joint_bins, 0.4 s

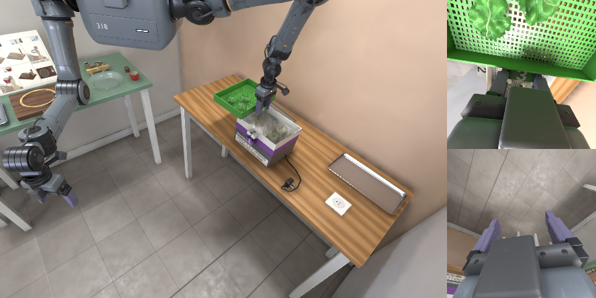R joints 16 -3 -11 84 -1 -100 13, 516 -148 160, 0 0 -100, 0 -100 0, 94. L joints -28 113 -92 125 30 -11 -48, -49 530 214, 0 1 -100, -75 67 1, 49. Torso joints 741. Base. Camera 872 386 876, -69 -1 -73, -10 99 7

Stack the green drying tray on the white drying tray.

128 128 128 128 128 128 128 255 127 144 170 139 92 123 55 107 128 128 128 128
